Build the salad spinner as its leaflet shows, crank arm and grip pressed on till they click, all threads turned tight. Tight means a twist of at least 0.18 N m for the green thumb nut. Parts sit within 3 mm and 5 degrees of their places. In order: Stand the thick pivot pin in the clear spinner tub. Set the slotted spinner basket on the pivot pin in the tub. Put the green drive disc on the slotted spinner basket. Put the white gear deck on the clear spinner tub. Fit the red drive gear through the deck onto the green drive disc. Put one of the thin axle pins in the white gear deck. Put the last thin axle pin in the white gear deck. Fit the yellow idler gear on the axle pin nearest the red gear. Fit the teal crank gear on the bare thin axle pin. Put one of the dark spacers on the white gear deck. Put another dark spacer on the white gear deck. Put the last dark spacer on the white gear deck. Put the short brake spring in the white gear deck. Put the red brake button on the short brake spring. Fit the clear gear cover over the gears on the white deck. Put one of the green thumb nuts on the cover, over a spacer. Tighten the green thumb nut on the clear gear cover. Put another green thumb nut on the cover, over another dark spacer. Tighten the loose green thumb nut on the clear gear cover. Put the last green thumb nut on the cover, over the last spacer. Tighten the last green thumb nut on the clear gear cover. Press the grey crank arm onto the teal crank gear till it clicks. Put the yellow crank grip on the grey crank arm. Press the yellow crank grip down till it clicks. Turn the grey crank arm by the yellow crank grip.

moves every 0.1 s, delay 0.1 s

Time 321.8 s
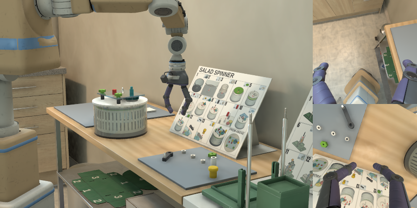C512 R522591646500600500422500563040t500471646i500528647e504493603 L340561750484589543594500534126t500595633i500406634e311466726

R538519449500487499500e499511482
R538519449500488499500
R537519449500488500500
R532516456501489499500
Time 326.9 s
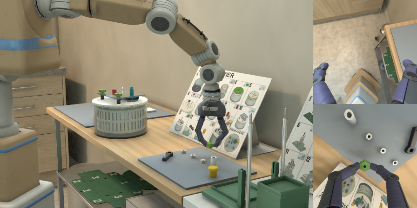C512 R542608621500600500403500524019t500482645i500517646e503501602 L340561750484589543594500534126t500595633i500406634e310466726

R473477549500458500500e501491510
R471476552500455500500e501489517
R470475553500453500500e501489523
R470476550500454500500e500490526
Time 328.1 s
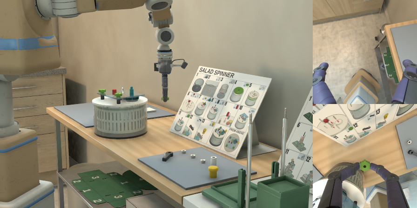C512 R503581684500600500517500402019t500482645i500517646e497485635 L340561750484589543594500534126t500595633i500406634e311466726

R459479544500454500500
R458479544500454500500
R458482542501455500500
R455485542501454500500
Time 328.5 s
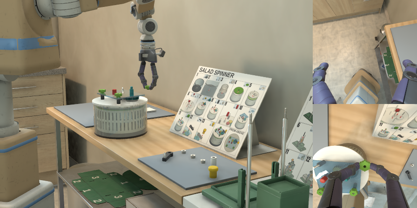C512 R486573703500600501575500434019t500482645i500517646e486479652 L340561750484589543594500534126t500595633i500406634e311465726

R454490541500455500500
R454494540500455500500
R456498537501457500500
R469507524501471499500
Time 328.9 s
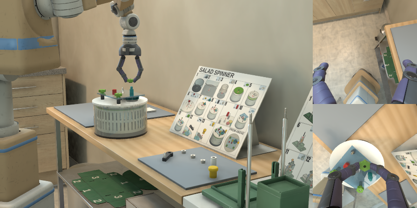C512 R468570720500600500600500492019t500482645i500517646e467478668 L340561750484589543594500534126t500595633i500406634e311465726

R483514512501485500500
R495511503
R499504499501499500500
hold
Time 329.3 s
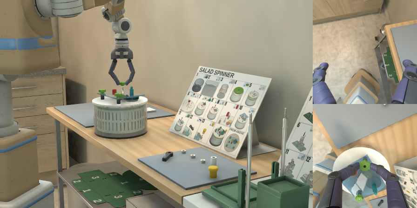C512 R463575724500600501600500506019t500482645i500517646e462481671 L340561750484589543594500534126t500595633i500406634e311465726

hold
hold
hold
R501499497
R502499496
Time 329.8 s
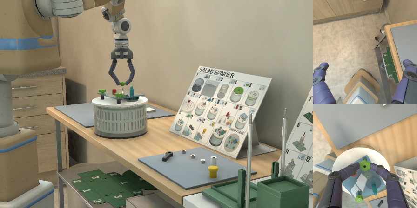C512 R464575724500600501600500506019t500482645i500517646e462481671 L340561750484589543594500534126t500595633i500406634e311465726

R501499496
hold
hold
R498499498499500500500
R498501498
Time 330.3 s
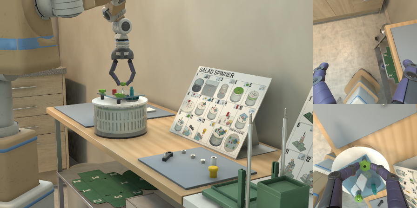C512 R464575723500600501600500506019t500482645i500517646e463481671 L340561750484589543594500534126t500595633i500406634e311465726

R498503498
R499505498
R500506498
R500506498
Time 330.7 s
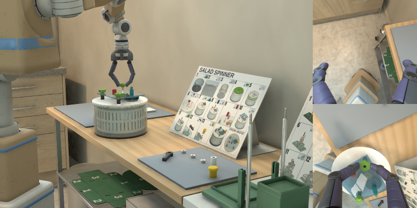C512 R464577723500600500600500506019t500482645i500517646e462483671 L340561750484589543594500534126t500595633i500406634e311465726

hold
R499500498
hold
hold
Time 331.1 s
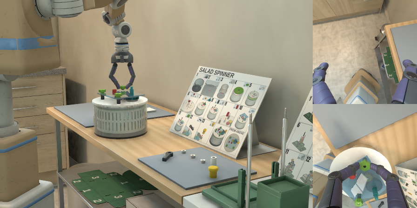C512 R464579723500600500600500506019t500482645i500517646e462484672 L340561750484589543594500534126t500595633i500406634e311465726

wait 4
R499498498500524500500
R499498498500547500500i500478491
R500498498500557500500
R500498497500558500500
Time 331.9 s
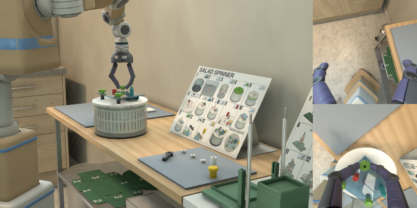C512 R463579723500600500593500464019t500482645i500517646e462487672 L340561750484589543594500534126t500595633i500406634e311465726

R499498497500559500500t500515494i500478491
R499498497500559500500
R499498497500558500500
R499498497500559500500i500479491e495506503
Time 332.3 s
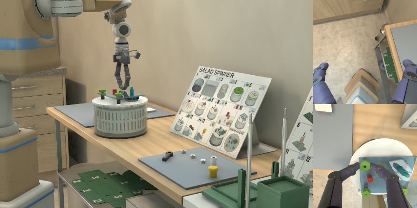C512 R464579724500600500534500406019t500482645i500518646e462491672 L340561750484589543594500534126t500595633i500406634e311465726

R499498496500558500500
R499498497500559500500e495501502
R499498496500558500500e496499501
R499498497500559500500e495500501
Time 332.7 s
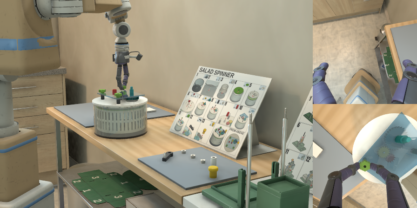C512 R464579723500600500452500412019t500482645i500518646e462491672 L340561750484589543594500534126t500595633i500406634e311465726

R499499497500559500500
R499498497500559500500e495502502
R499498496500558500500e497499501
R499498496500559500500e497500501
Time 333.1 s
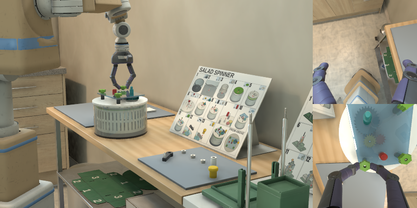C512 R464579723500600500405500468019t500482645i500518646e462492672 L340561750484589543594500534126t500595633i500406634e311465726

R498498497500558500500e495502502
R498498497500558500500e495502504
R498498497500560500500e494502502
R498498497500560500500e494502502
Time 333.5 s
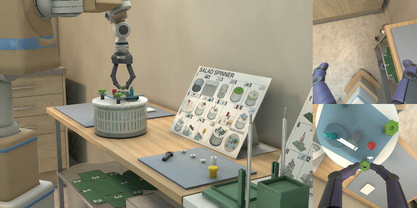C512 R464579723500600500419500559019t500482645i500518646e462491672 L340561750484589543594500534126t500595633i500406634e311465726

R499498497500558500500e495502503
R499498497500560500500e495502503
R499498497500559500500e496502503
R499498497500559500500e496501502
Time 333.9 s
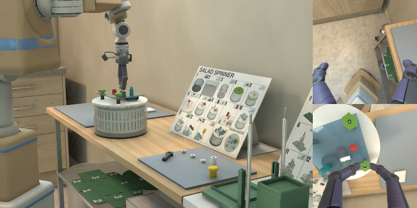C512 R463579723500600500492501600019t500482645i500518646e462491672 L340561750484589543594500534126t500595633i500406634e311466726

R499498497501558500500
R499498497501554500500t500511496i500484494
R499498497500536500500t500504499i500494499
R500498497500514500500t500499500i500501500
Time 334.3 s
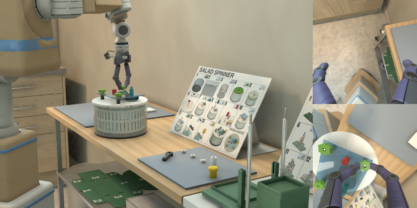C512 R463579723500600500565500576019t500482646i500518646e462493672 L340561750484589543594500534126t500595633i500406634e310466726

R499497497t500497500i500503500
R499497497500500500500t500495500i500505500
R500497497t500493500i500507500
R500498497500496500500t500495500
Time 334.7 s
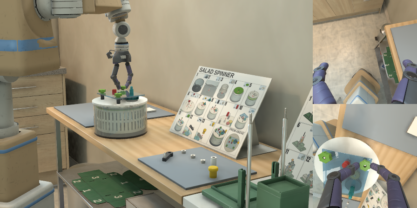C512 R463578723500600500569500573027t500477646i500522647e462493672 L340561750484589543594500534126t500595633i500406634e310466726

R499498497500476500500i500503500e496491501
R499498497500454500500
R499498497500442500500
R499499497500440500500
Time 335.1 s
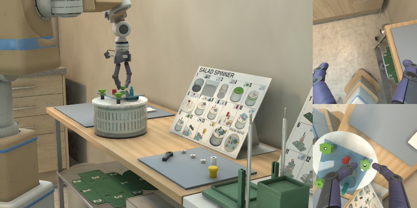C512 R464578723500600500531500595036t500474646i500526647e462489672 L340561750484589543594500534126t500595633i500406634e311465726

R499498498500440500500
R499499497500440500500
R499499497500439500500e497500502
R500498497500440500500
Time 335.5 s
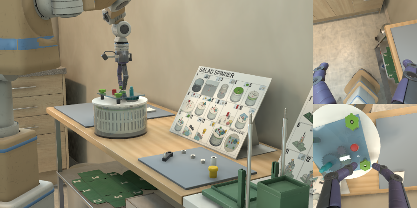C512 R463578723500600500446501584036t500474646i500526647e462486672 L340561750484589543594500534126t500595633i500406634e311465726

R500498498500441500500e496503502
R499498498500441500500e496505502
R499499498500440500500
R499499498500440500500e497502503
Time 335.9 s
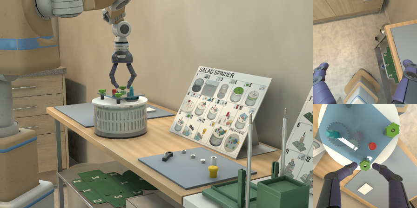C512 R463578723500600500401500514036t500474646i500526647e462486672 L340561750484589543594500534126t500595633i500406634e311466726

R499498498500440500500e497504503
R500499497500440500500
R500499497500441500500e498501502
R500498498500439500500e497504503
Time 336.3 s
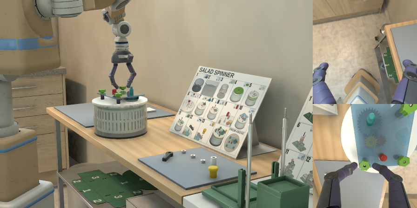C512 R463578723500600500425500434036t500474646i500526647e462485671 L340561750484589543594500534126t500595633i500406634e311465726

R500499498500439500500e497505503
R499499498500439500500e496503503
R499499497500439500500e497502502
R499498498501440500500e499502501
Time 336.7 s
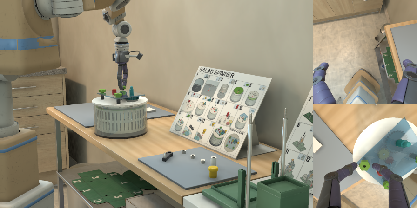C512 R463578723500600500503500400036t500474646i500526647e462486672 L340561750484589543594500534126t500595633i500406634e311465726

R500498498501439500500e497503500
R500498498500440500500e497501503
R499499497500439500500e497502502
R499499498500444500500
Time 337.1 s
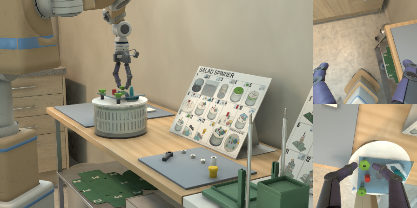C512 R464578723500600500578500438036t500474646i500526647e462486671 L340561750484589543594500534126t500595633i500406634e311466726

R500498498500463500500
R499498498
hold
hold
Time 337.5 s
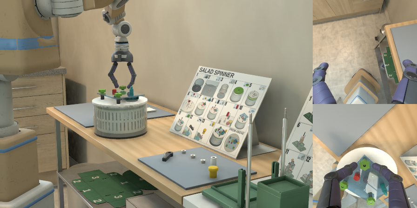C512 R463578723500600500597500477036t500474646i500526647e462485672 L340561750484589543594500534126t500595633i500406634e311465726

hold
hold
R500499497
hold
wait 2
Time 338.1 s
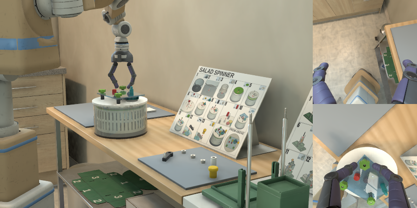C512 R464578723500600500597500476036t500474646i500526647e462485671 L340561750484589543594500534126t500595633i500406634e311465726

R499500498501497500500t500504500i500494500
R499500498501494500500
R500499498500496500500t500504500
R500499498500503500500t500504500i500494500
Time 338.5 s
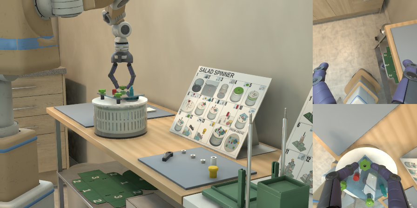C512 R463578723500600500598500482027t500477646i500521647e462484671 L340561750484589543594500534126t500595633i500406634e311465726

R500499498500524500500t500504500i500494500
R499499498500544500500t500504500
R499499498500554500500t500502499i500495498
R499499498500557500500t500508497i500487494
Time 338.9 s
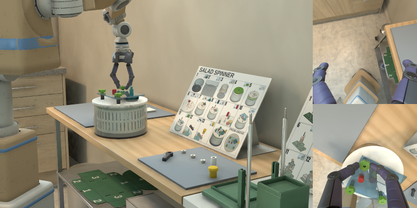C512 R463578723500600500576500435022t500480646i500519647e463487671 L340561750484589543594500534126t500595633i500406634e311465726

R500499498500557500500t500513495i500479491
R499499497500557500500t500514494i500478490
R499498497500557500500t500514495
R499498497500556500500i500479491e495504502
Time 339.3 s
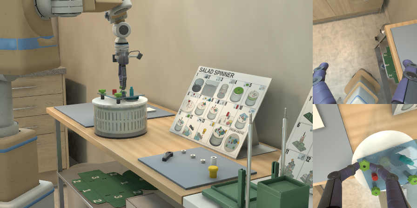C512 R464579723500600500504500400018t500481645i500516646e463492671 L340561750484589543594500534126t500595633i500406634e311465726

R499498497500557500500e495500502
R499498497500556500500
R499498497500557500500e495501503
R499499497500556501500e495499502
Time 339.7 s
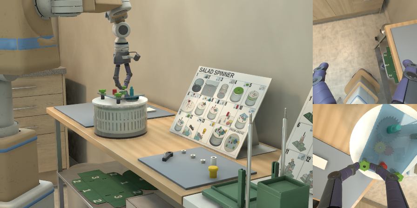C512 R464579724500600500437501422018t500481645i500516646e463492672 L340561750484589543594500534126t500595633i500406634e311465726

R499498497500557500500
R499498497500558500500e495502502
R499499497500557500500
R499498497500557501500e497500502
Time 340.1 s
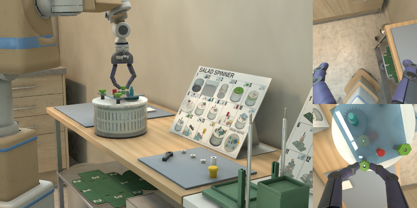C512 R464579724501600500400501504018t500481645i500516646e462492672 L340561750484589543594500534126t500595633i500406634e311466726

R499498497500556501500
R499498496500557500500e496501501
R499499497500557500500e495501501
R499499497500557500500e495500502
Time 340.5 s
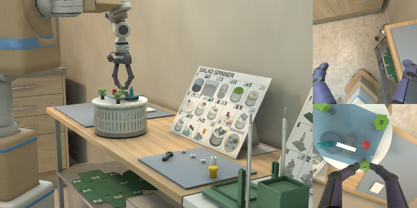C512 R464579724500600500434500575018t500481645i500516646e462491672 L340561750484589543594500534126t500595633i500406634e311465726

R499498497500557500500
R499498497500556501500e496501503
R499499496500557501500
R499498496500557500500e497501501
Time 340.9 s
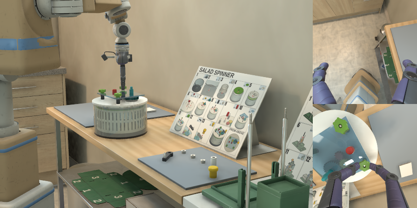C512 R464579724500600500500500600018t500482645i500516646e462492672 L340561750484589543594500534126t500595633i500406634e311465726

R499499496500557500500e497503502
R498498497500553500500t500511496i500484494
R498498497500534500500t500504499i500494498
R498498497500513500500t500499500i500501500
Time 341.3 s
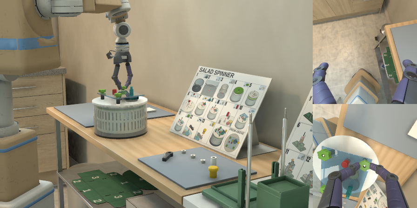C512 R464579724500600500572500570018t500482645i500517646e462493672 L340561750484589543594500534126t500595633i500406634e311465726

Rt500497500i500503500
R499498497t500495500i500504500
Rt500492500i500508500
Rt500495500i500508499
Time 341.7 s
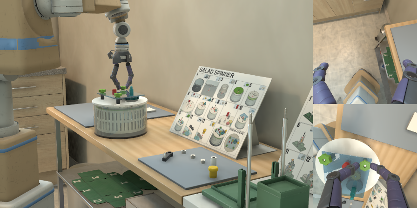C512 R464579724500600500573500568028t500476646i500521647e462493672 L340561750484589543594500534126t500595633i500406634e311465726

Ri500505500
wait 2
R499498497
R499497497
R499497497500496500500
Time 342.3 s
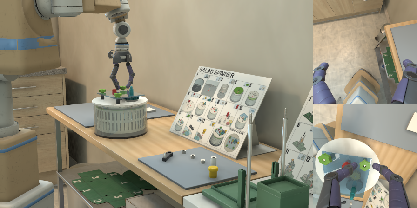C512 R464578724500600500573500568036t500474646i500527647e462493672 L340561750484589543594500534126t500595633i500406634e311465726

R499498497500477500500
R499498497500456500500
R499498496500445500500
R500498497501443500500
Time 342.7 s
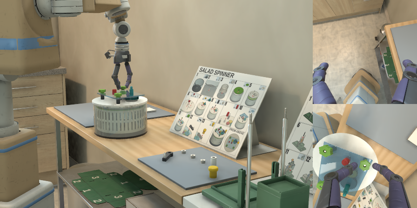C512 R463578724500600500539500592036t500474646i500527647e462491672 L340561750484589543594500534126t500595633i500406634e311465726

R500498497501442500500
R499499497500442500500e496490502
R499499497500443500500
R499499498500441500500e495498503
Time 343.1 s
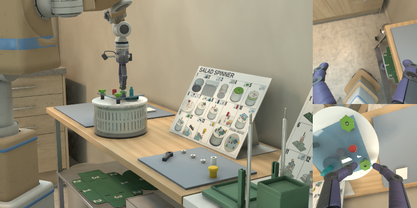C512 R464578723500600500458500591036t500474646i500526647e462486672 L340561750484589543594500534126t500595633i500406634e311465726

R499499498500442500500e496503503
R500498498500442500500e496504503
R500498497500442500500e497503502
R500499497500443500500
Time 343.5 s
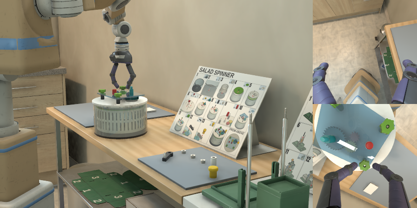C512 R464578723500600500404500528036t500474646i500526647e462486672 L340561750484589543594500534126t500595633i500406634e311465726

R499499497501443500500e498502500
R499498498501442499500e498503501
R500499498500443499500e496503503
R499499498500442500500e495504502
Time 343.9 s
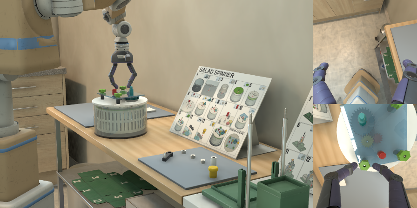C512 R464578723500600500410500457036t500474646i500526647e463486671 L340561750484589543594500534126t500595633i500406634e311465726

R499498498500442500500
R500498498500442500500e497501503
R500498497500443500500e497504502
R499499497500446500500
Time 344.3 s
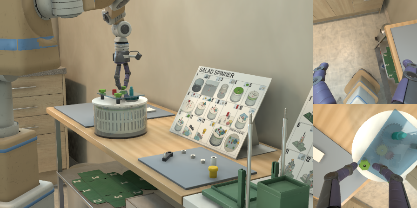C512 R464578723500600500481500402036t500474646i500526647e462486671 L340561750484589543594500534126t500595633i500406634e311465726

R499499498500465500500
hold
Re499506501
hold
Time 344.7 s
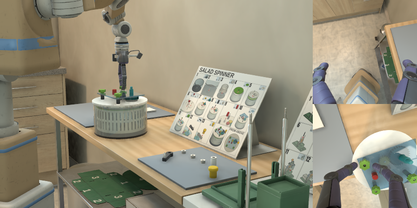C512 R463578723500600500523500403036t500474646i500526647e462485672 L340561750484589543594500534126t500595633i500406634e311466726

R500499497
Rt500504500i500495500
R500500497
Rt500504500i500495500
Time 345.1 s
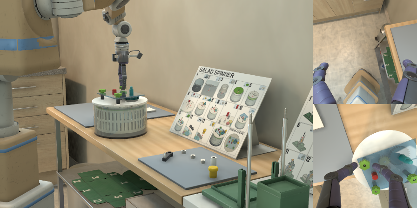C512 R464578723500600500522500403032t500476646i500525647e462486672 L340561750484589543594500534126t500595633i500406634e311466726

R500500498t500504500i500495500
R500500498501505500500t500504500i500495500
R500499498501525500500t500504500i500495500
R500499497500545500500t500498500i500495500
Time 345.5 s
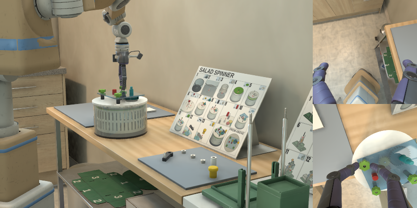C512 R464579723500600500516500401023t500479646i500519647e463486671 L340561750484589543594500534126t500595633i500406634e311466726

R500499497500556500500t500503499i500495498
R499499497500558500500t500509497i500487495
R499499498500559500500t500516494i500480491
R499499498499559500500t500516494i500479491e492508505
